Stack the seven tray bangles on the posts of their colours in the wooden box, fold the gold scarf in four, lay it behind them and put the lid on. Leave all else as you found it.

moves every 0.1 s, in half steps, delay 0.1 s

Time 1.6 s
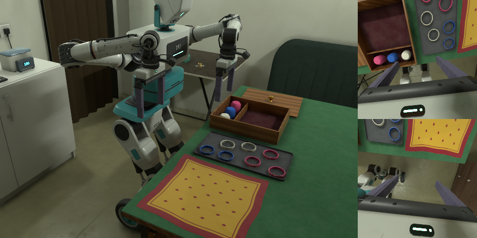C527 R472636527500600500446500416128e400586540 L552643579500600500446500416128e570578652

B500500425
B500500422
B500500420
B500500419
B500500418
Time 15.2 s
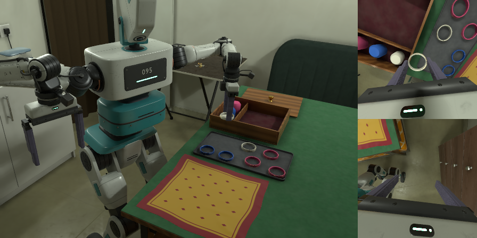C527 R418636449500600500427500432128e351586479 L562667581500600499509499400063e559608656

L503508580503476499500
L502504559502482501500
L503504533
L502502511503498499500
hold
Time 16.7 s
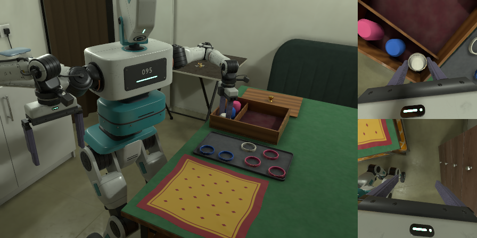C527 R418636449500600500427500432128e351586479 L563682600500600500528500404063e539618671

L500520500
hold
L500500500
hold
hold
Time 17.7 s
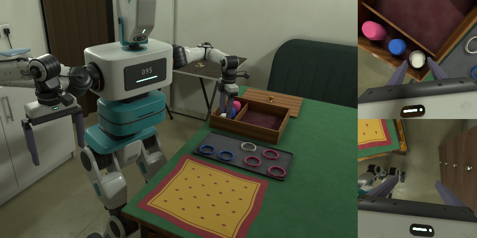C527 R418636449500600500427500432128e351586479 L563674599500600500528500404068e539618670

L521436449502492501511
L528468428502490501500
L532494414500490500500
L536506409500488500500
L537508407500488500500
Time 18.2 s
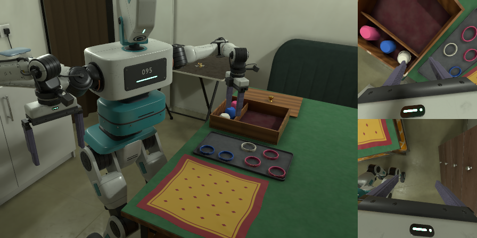C527 R418636449500600500427500432128e351586479 L571663579500600501537501407079e562605653

L536508409498488499500
L536508409498488499500
L536512409498488499500e538468415
L535518410498488499500
L531536427497490498500
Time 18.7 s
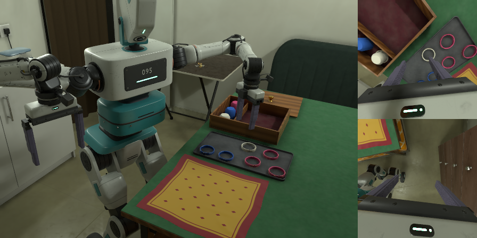C527 R418636449500600500427500432128e351587479 L581666554499600502548502412079e575596628

L521558449497494498500
L512562474498496499500
L505552492
L503528499
L502508501
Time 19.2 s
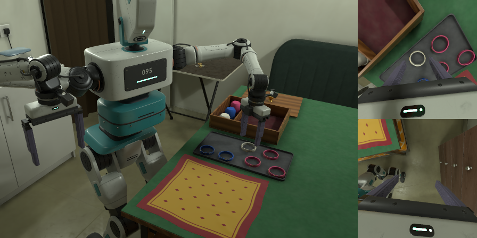C527 R418636449500600500427500432128e351587479 L584679547500600501551501414079e577599620

L500502500
hold
L500500500
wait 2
L500518500
L500536500
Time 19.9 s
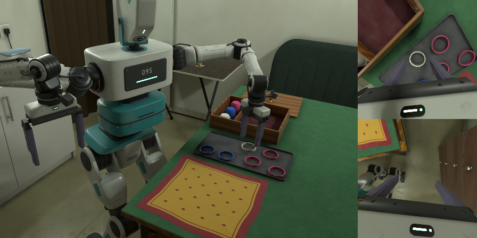C527 R418636449500600500427500432128e351587479 L584679547500600500551500414079e577599621

L500540500
L498536499
L498522499
hold
hold
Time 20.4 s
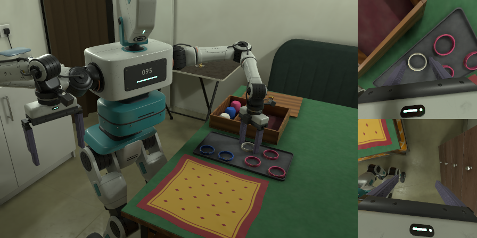C527 R418636449500600500427500432128e351587479 L584688547500600501551501414079e578602619

L500500500498500499497
hold
hold
hold
L500500500500500500497
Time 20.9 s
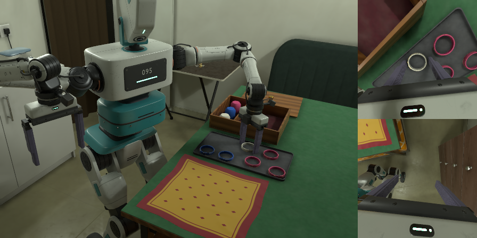C527 R418636449500600500427500432128e351587479 L584688547500600500551500414076e577602620

hold
L500500500500500500497
hold
L502500501500500500497
hold
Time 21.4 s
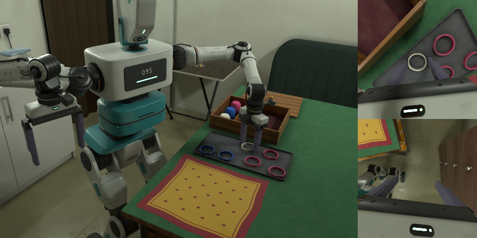C527 R418636449500600500427500432128e351587479 L584688547501600500551500414067e577602620

L500500500500500500497
hold
L500500500502500501497
hold
L500500500500500500497
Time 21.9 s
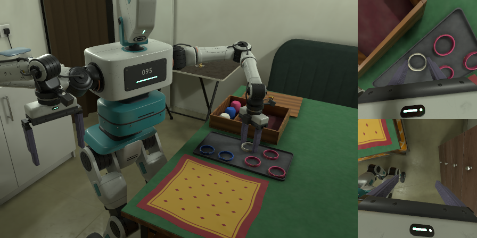C527 R418636449500600500427500432128e351587479 L584688547500600500551500414062e577602619

hold
hold
hold
L500476500e499488502
L499448502e496476509
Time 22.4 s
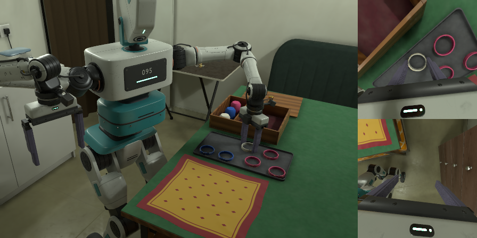C527 R418636449500600500427500432128e351586479 L584686547500600500551500414062e577601620

L498426503
L496416509
L486424532500504500500
L477444557500510500500
L470472576502512501500
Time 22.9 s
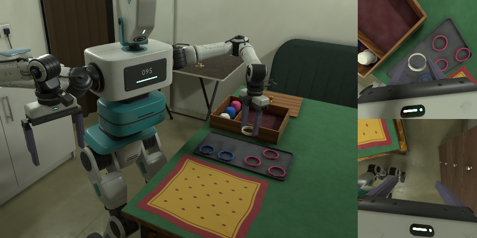C527 R418636449500600500427500432128e351587479 L581668552501600500549499413062e575597625

L468494586502512501500
L467506588502512501500
L465508590502512501500
L465506590502512501500
L464506589502510501500
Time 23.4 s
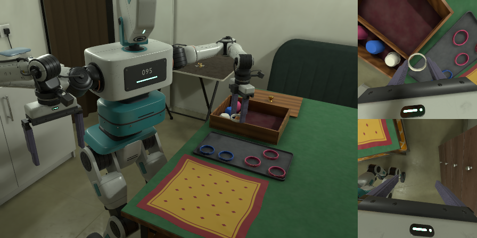C527 R418636449500600500427500432128e351587479 L571667578501600500537499407062e561606653

L465508587502510501500
L467508584502512501500e422550564
L474506569502510501500
L480504549502506501500
L490502527
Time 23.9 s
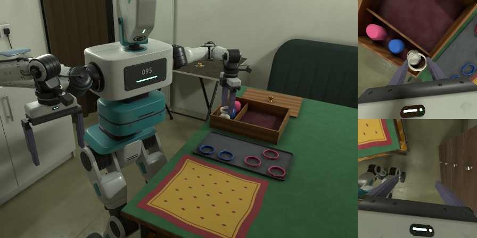C527 R418636449500600500427500432128e351586479 L564668597500600499529499404062e545616667

L497500508502502501500
hold
hold
hold
L500520500
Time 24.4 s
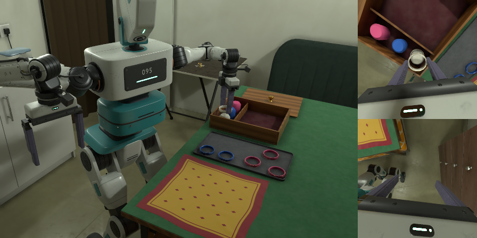C527 R418636449500600500427500432128e351586479 L563668599500600500528500404062e541618669

L502540501
L500548500
L500548500
L499546502e491506503
L499540502500500500507
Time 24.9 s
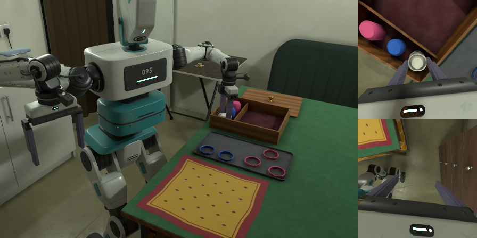C527 R418636449500600500427500432128e351586479 L563680600500600500528501404062e540617670

L500524500
hold
hold
hold
hold
hold
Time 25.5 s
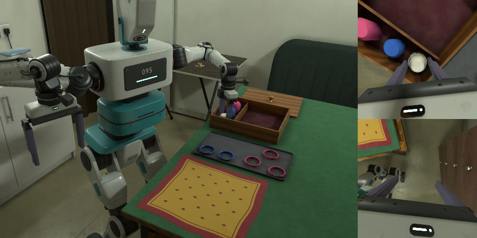C527 R418636449500600500427500432128e351586479 L563684600500600500528500404069e539617671

hold
L501472498
L501440498
L503418495
L509410487
L527432458
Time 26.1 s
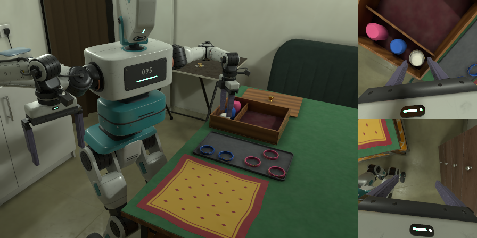C527 R418636449500600500427500432128e351586479 L563670599500600500528500404069e541617670

L546464430500500500511
L553488415
L555502412
L556506410
L556506410
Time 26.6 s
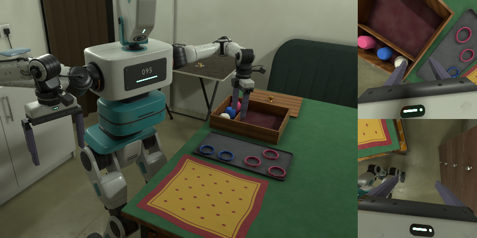C527 R418636449500600500427500432128e351586479 L576663579500600501528501404080e561606654

L556506410
L556506410498500499500
L556506410
L557506408
L559508409e522486407
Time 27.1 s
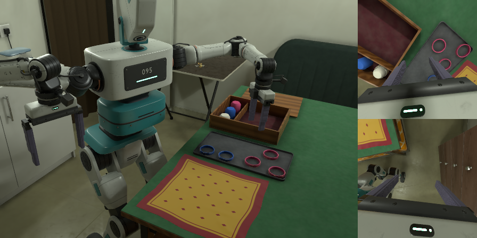C527 R418636449500600500427500432128e351586479 L592664554499600501528501404080e575599629

L557514413e515488407
L548532426
L536554445
L522562469
L511556490
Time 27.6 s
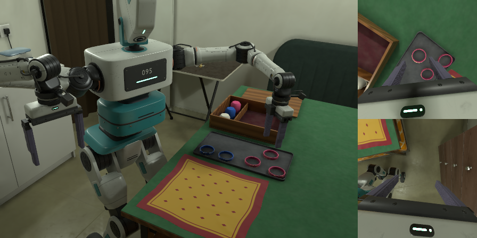C527 R418636449500600500427500432128e351587479 L604675533499600501528501404080e579600603

L504534501
hold
hold
hold
hold
L500518500
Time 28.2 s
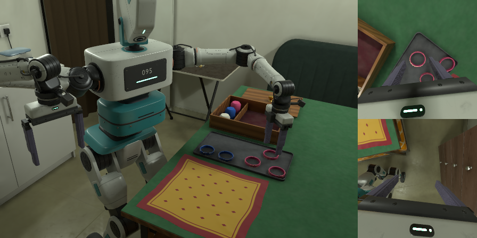C527 R418636449500600500427500432128e351587479 L605679534500600500528500404080e579601603

L498536499
L498542499
L501536498
L500520500
L500506500
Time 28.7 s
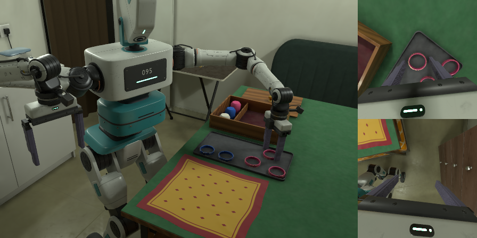C527 R418636449500600500427500432128e351587479 L605687533500600500528500404080e579605602

L500500500
L500500500500498500497
hold
hold
L500500500500500500497
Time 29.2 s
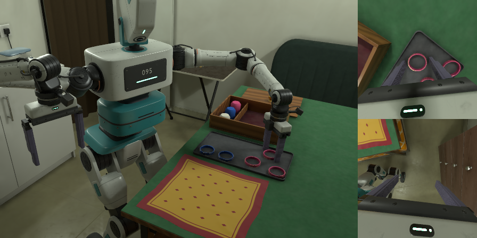C527 R418636449500600500427500432128e351587479 L605688533500600500529500404077e579605602

hold
L500500500500500500497
hold
L500500500500502500497
hold
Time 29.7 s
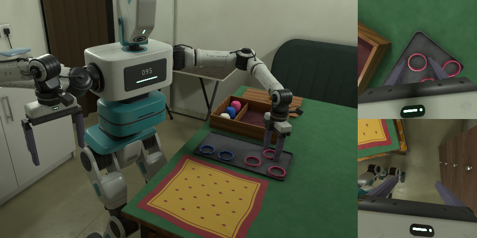C527 R418636449500600500427500432128e351587479 L605688533500600500529500404071e579605602

L500500500500500500497
hold
L500500500500500500497
hold
L500500500500500500497
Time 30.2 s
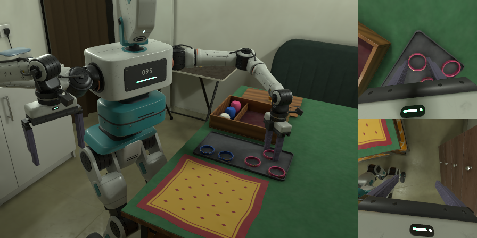C527 R418636449500600500427500432128e351587479 L605688533500600500528500404062e579605602

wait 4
L500474500
L502444501
L499420504
L496412514e497460519
L490424541
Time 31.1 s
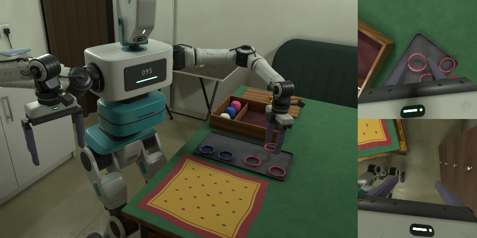C527 R418636449500600500427500432128e351587479 L604675534500600500528500404062e579599605

L485448571
L482476591
L480496597
L479504598
L479504598
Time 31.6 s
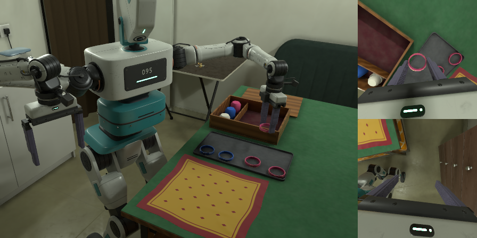C527 R418636449500600500427500432128e351586479 L600665553500600499528499404062e576598625

L479504598
L479504598
L479504598
L479504598
L479504598
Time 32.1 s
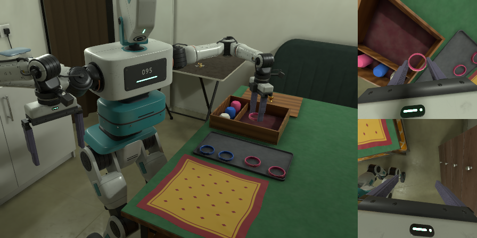C527 R418636449500600500427500432128e351586479 L594666580500600499528499404062e564605650

L479504598e434534565
L479504598e430538560
L479504598e427534553
L479504598e423530548
L477504597e421510544
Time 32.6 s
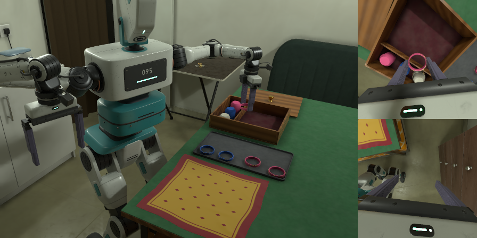C527 R418636449500600500427500432128e351587479 L589667608500600499528499404062e544614668

L478504596e422484540
L480504592e422470535
L485502578e436474525
L489500557e458492513
L495500530
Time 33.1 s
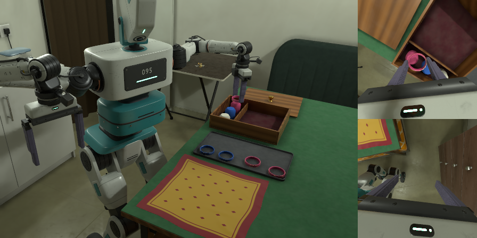C527 R418636449500600500427500432128e351587479 L582668635500600500528500404062e521612679

hold
hold
hold
hold
L500518500
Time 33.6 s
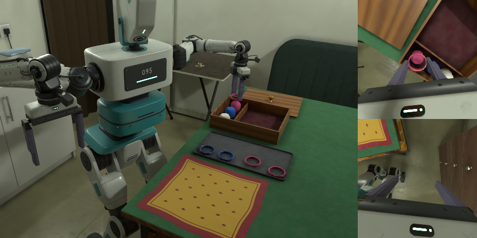C527 R418636449500600500427500432128e351587479 L582668637500600500528500404062e520612679

L500536500
L500542500
L500542500
L502544501
L503544499e500506500
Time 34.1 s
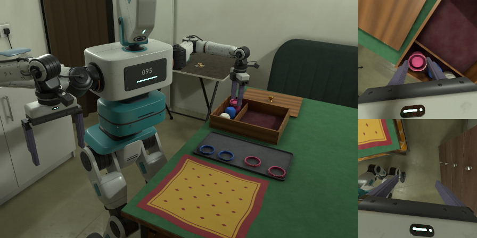C527 R418636449500600500427500432128e351587479 L582677637500600500528500404062e520612679

L501540498e500508500
L500534500500500500507e500506500
L500520500
hold
hold
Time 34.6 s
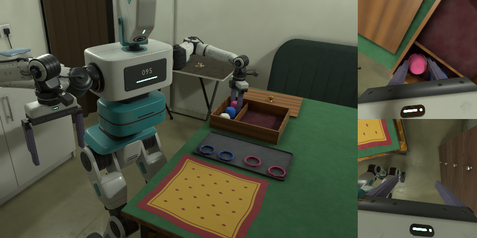C527 R418636449500600500427500432128e351587479 L582687637500600500528500404068e520613679

hold
hold
L500472500
L500440500
L500416500e500500500
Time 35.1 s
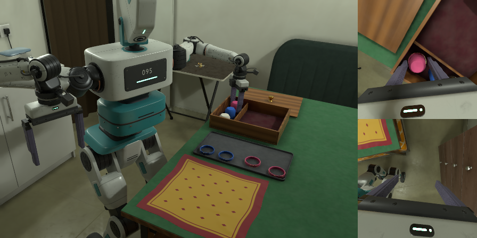C527 R418636449500600500427500432128e351587479 L582680637500600500528500404069e520612679

L497406493e508496498
L492420464500496500500e521472497
L483444431500494500511e537468491
L478474409500494500500e549484484
L477496399499492502500e563494477
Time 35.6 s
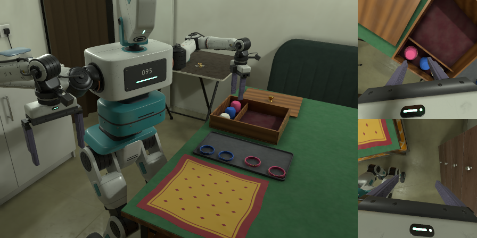C527 R418636449500600500427500432128e351587479 L580662627501600500531500405069e524608678

L477504397499490502500e570496469
L475504395499492502500e574496463
L474504397499492502500e579496456
L474504397500492500500
L475504395498492499500
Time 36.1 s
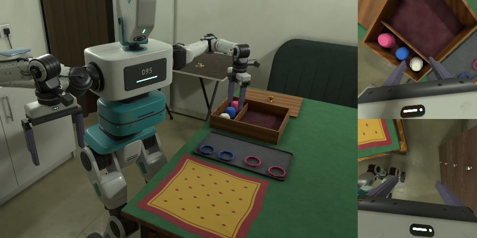C527 R418636449500600500427500432128e351587479 L572663595500600501540501408080e549606665

L477504397497490501500
L476504398497490501500
L476504398497492501500
L475504395499492502500
L475504395500492500500
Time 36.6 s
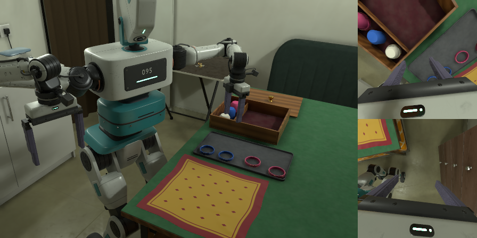C527 R418636449500600500427500432128e351587479 L566664569500600500547500412080e566606647

L477504397498492499500e544498392
Re501494503 L476504398497492501500e533494395
L476504398497492501500
L477510399498492499500
L481530416498492499500
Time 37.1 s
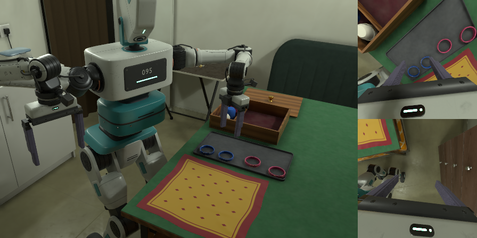C527 R418636449500600500427500432128e351586479 L559666538500600501554501416080e579606609

L485552435498494499500
L492560464
L499556487497500501500
L501534498
hold
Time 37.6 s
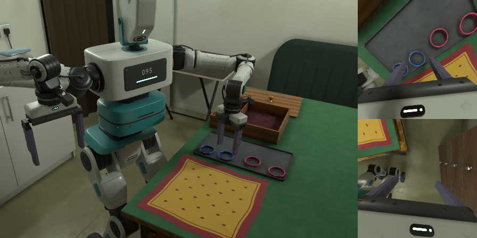C527 R418636449500600500427500432128e351586479 L557679528500600501557501418080e579611600

hold
hold
hold
L499518502
L499536502
L499540502
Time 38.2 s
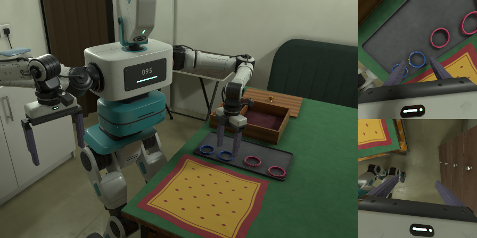C527 R418636449500600500427500432128e351586479 L557682529500600500556500417080e579612600

L499536502
L500520500
L500506500
hold
L500500500500500500497
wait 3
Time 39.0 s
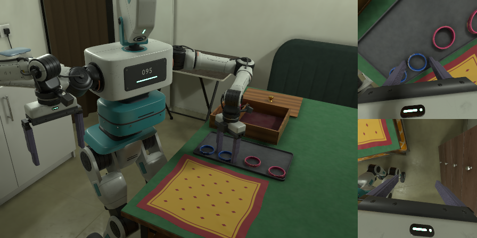C527 R418636449500600500427500432128e351586479 L556688529500600500556500417080e579615600

L500500500500500500497
hold
L500500500500500500497
hold
L500500500500500500497
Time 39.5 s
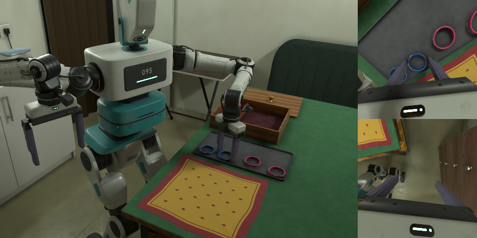C527 R418636449500600500427500432128e351586479 L556688529500600500556500417071e579615600

hold
L500500500500500500497
hold
L500500500500500500497
hold
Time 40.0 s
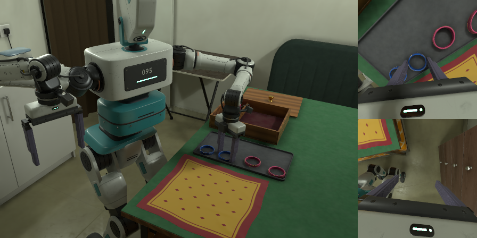C527 R418636449500600500427500432128e351586479 L556688529500600500556500417065e579615600

L500500500500500500497
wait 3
L500470500
L502438501e503466502
L500416507
L501408520
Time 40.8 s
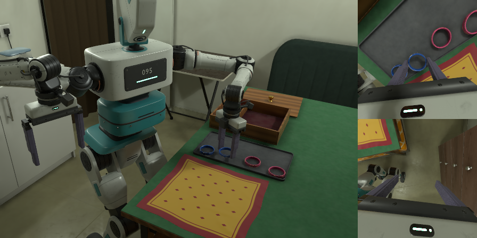C527 R418636449500600500427500432128e351586479 L557681529500600500556500417063e579612601

L509428551500504500500
L516458582500510500500
L518482600502512501500
L518498605502510501500
L519506606503510499500
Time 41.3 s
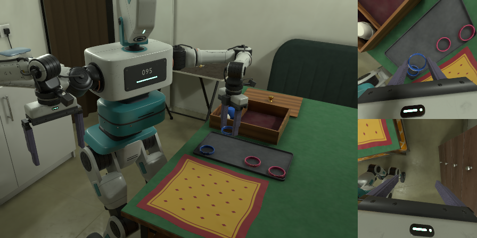C527 R418636449500600500427500432128e351586479 L560665548500600499551499414063e576606625

L518506607503510499500
L518504607502510501500
L519504606502512501500
L519506606502512501500
L519506606503510499500
